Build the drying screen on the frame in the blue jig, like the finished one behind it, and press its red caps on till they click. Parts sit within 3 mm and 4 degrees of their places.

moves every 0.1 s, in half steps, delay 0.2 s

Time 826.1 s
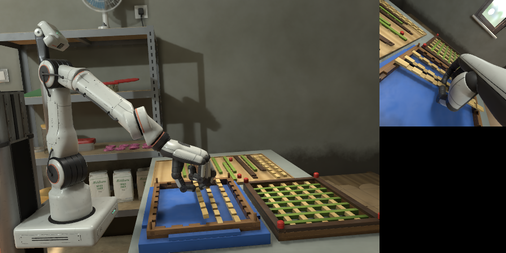C508 R502583481515599501599485506000t524551655i526580657m509564589r486561580l469560572e381483524

R499516498
R497512500
hold
R494502502
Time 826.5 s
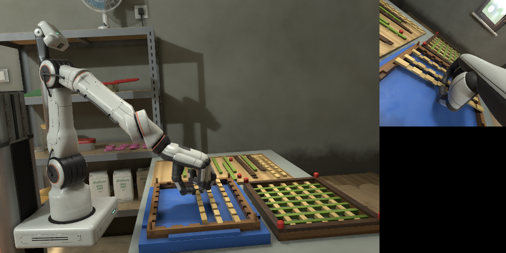C508 R502586481515599503599485504000t524551655i526580657m509564589r486561580l469560572e382483523

R493502501
R492502499
R494502499
R498502501
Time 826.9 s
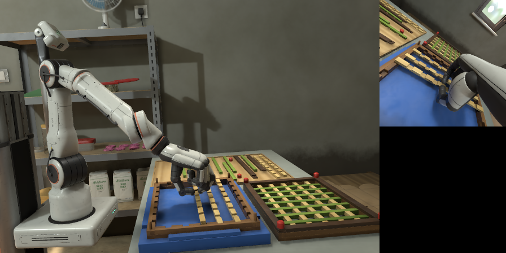C508 R501587481515599503599485504000t524551655i526580657m509564589r486561580l469560572e381483524

R501506502499500508500
R503508500500500516500
R504508499498500517500
R504506499498500517500
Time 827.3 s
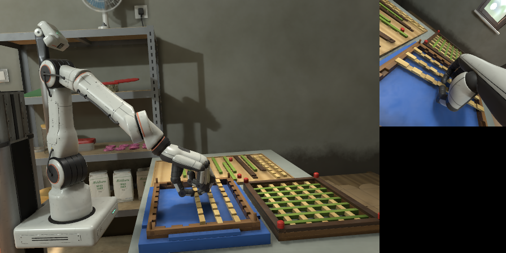C508 R501588481507600503600493504000t524551655i526581657m509564589r486561580l469560572e383483522

R502504499499500511500
hold
hold
R498500501
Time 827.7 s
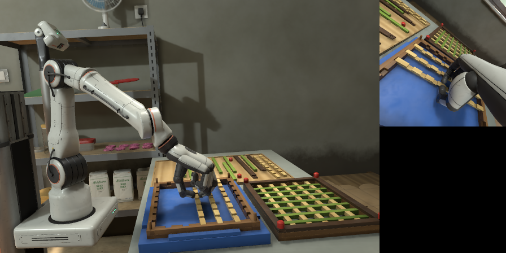C508 R501589481501600502600499504000t524551655i526580657m509564589r486561580l469560572e386483521

Rt501506497i501495498
Rt500502499i500498499
R500502500t500499500i500501500
R500500500t500498500
Rt500498500i500503500
R498498501t500497500i499503500
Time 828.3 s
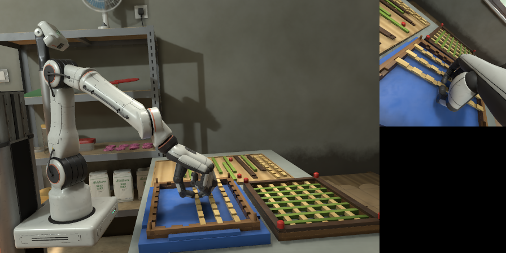C508 R501589481501600502600499504001t524550654i526581657m509564589r486561580l469560572e386483521

R498494501t500497500i499504500
R500482500t500498500i499503500m500499503r500499502l500499502
R501468502i500502500m500499508r500498506l500500504
R509454514m500499508r500498505l501498505
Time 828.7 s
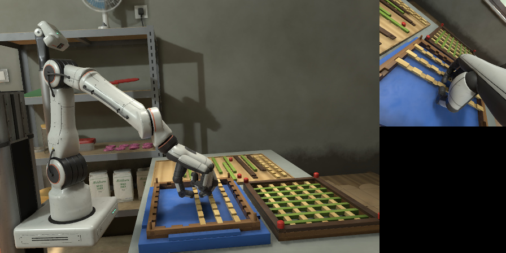C508 R501588481501600502600499504006t524547655i525585657m509564589r486561580l469560572e386483521

R520444530498498501500t500499500i500502500m499500509r500498509l501497508
R533448553t500493500i499507500m499500508r500499507l501498505
R545458569500498503500t499488501i498513500m500499507r500499507l500500504
R554470580t498484506i497516505m500499505r500500503l501500502
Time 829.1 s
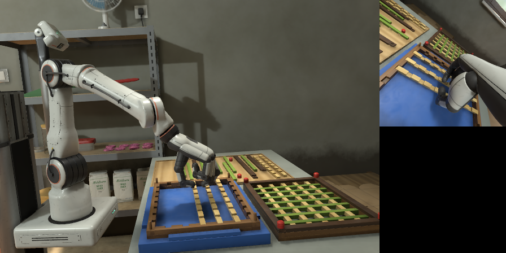C508 R504578485500600501600500504007t524546655i525587657m509563599r486558588l469557580e383483523

R556480583501498502500t496484514i497517515r500500502l501500502
R556488586501498502500t498485519i498515520r500500501
R554490587500498500500t500491515l500499502
R556494589500498500500t502496508
